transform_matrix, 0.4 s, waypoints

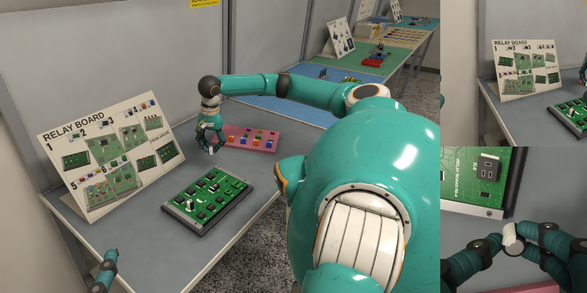R 484 -162 113, 4 -5 -100, 100 6 3, 12, tips 0 -17 145, 12 11 146, -12 13 146. L 349 478 326, 76 -64 -7, -64 -77 6, 126, tips 0 75 145, 12 -74 147, -12 -74 147. Base. Camera 61 555 664, 40 -74 -55, -88 -47 -1
right matrix: -0.057 0.998 0.035 0.484 0.997 0.059 -0.046 -0.162 -0.048 0.032 -0.998 0.113; gripper: 0.012; thumb: 0.000 -0.017 0.145; index: 0.012 0.011 0.146; middle: -0.012 0.013 0.146
left matrix: 0.090 -0.640 0.763 0.349 -0.003 -0.766 -0.642 0.478 0.996 0.055 -0.071 0.326; gripper: 0.126; thumb: 0.000 0.075 0.145; index: 0.012 -0.074 0.147; middle: -0.012 -0.074 0.147
base: 0.000 0.000 0.000

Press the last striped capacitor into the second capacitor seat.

right matrix: 0.452 0.892 0.011 0.446 0.890 -0.450 -0.069 -0.053 -0.056 0.041 -0.998 0.104; gripper: 0.000; thumb: 0.000 -0.003 0.139; index: 0.012 0.001 0.142; middle: -0.012 0.001 0.141
left matrix: 0.090 -0.640 0.763 0.349 -0.003 -0.766 -0.642 0.479 0.996 0.056 -0.071 0.326
base: 0.000 0.000 -0.001
